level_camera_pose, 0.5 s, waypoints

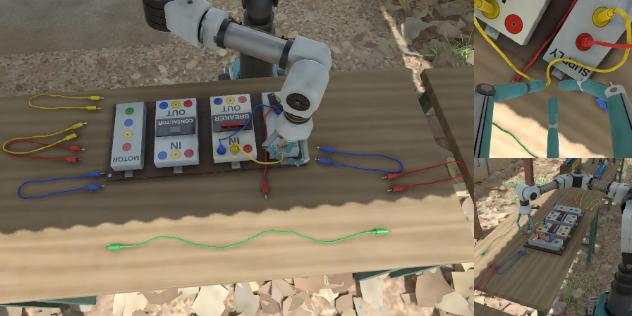R 122 794 396, 0 100 0, 99 -1 13, 22, tips 0 -19 199, 14 8 198, -14 8 198. Base. Camera 876, -2 90 44, 100 2 0
R530698349500600500599499513022t500500500i500500500m500500500 B500500500

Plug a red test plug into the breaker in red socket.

R515703339500600500599500513025t500500501i502501501m497501501
